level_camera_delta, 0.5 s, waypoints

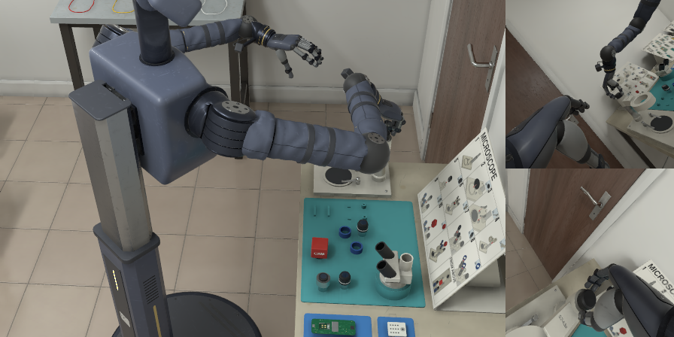R 342 1287 1595, 0 100 0, 95 0 32, 40, tips 13 19 124, 24 74 125, 6 75 125, -10 40 62, -22 40 56. L 123 1224 1834, 57 76 -31, -63 65 42, 96, tips 15 12 123, 21 -106 124, 4 -106 125, -13 -107 122, -28 -104 102. Base. Camera 2255, -2 66 75, 100 3 0

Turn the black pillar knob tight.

R500501499500397501501t502500500i500500500m500500500r500500503l500500502 L500500500500500500500 B500500500
